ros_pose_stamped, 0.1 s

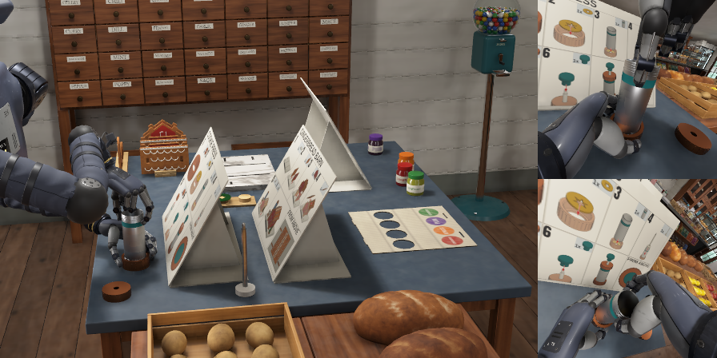R 371 110 954, 1 0 -100, 99 -15 1, 51, tips 15 13 124, 24 79 126, 6 79 126, -10 43 56, -22 42 51. L 366 105 843, 41 -71 -58, -91 -33 -24, 66, tips 16 -13 124, 21 -98 126, 3 -90 126, -13 -86 121, -26 -83 109. Camera 958 -1598 1731, -13 92 -36, 99 14 -1
right_pose: {position: {x: 0.3713, y: 0.1101, z: 0.9537}, orientation: {x: 0.760, y: 0.650, z: 0.002, w: 0.002}}
right_gripper: {position: 0.0510}
right_thumb: {thumb_x: 0.0153, thumb_y: 0.0135, thumb_z: 0.1244}
right_index: {index_x: 0.0240, index_y: 0.0794, index_z: 0.1255}
right_middle: {middle_x: 0.0064, middle_y: 0.0794, middle_z: 0.1257}
right_ring: {ring_x: -0.0100, ring_y: 0.0432, ring_z: 0.0556}
right_little: {little_x: -0.0218, little_y: 0.0415, little_z: 0.0510}
left_pose: {position: {x: 0.3660, y: 0.1048, z: 0.8432}, orientation: {x: 0.694, y: -0.553, z: 0.429, w: 0.167}}
left_gripper: {position: 0.0661}
left_thumb: {thumb_x: 0.0161, thumb_y: -0.0130, thumb_z: 0.1244}
left_index: {index_x: 0.0210, index_y: -0.0979, index_z: 0.1257}
left_middle: {middle_x: 0.0033, middle_y: -0.0904, middle_z: 0.1256}
left_ring: {ring_x: -0.0131, ring_y: -0.0861, ring_z: 0.1214}
left_little: {little_x: -0.0261, little_y: -0.0834, little_z: 0.1090}

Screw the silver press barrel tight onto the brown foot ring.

right_pose: {position: {x: 0.3715, y: 0.1103, z: 0.9546}, orientation: {x: 0.723, y: 0.691, z: 0.002, w: 0.002}}
right_gripper: {position: 0.0588}
right_thumb: {thumb_x: 0.0153, thumb_y: 0.0085, thumb_z: 0.1244}
right_index: {index_x: 0.0240, index_y: 0.0850, index_z: 0.1255}
right_middle: {middle_x: 0.0064, middle_y: 0.0849, middle_z: 0.1257}
right_ring: {ring_x: -0.0100, ring_y: 0.0429, ring_z: 0.0565}
right_little: {little_x: -0.0211, little_y: 0.0407, little_z: 0.0519}
left_pose: {position: {x: 0.3661, y: 0.1048, z: 0.8425}, orientation: {x: 0.695, y: -0.552, z: 0.428, w: 0.170}}
left_gripper: {position: 0.0512}
left_thumb: {thumb_x: 0.0161, thumb_y: -0.0401, thumb_z: 0.1189}
left_index: {index_x: 0.0211, index_y: -0.0970, index_z: 0.1256}
left_middle: {middle_x: 0.0045, middle_y: -0.0731, middle_z: 0.1231}
left_ring: {ring_x: -0.0126, ring_y: -0.0794, ring_z: 0.1209}
left_little: {little_x: -0.0287, little_y: -0.0823, little_z: 0.1093}
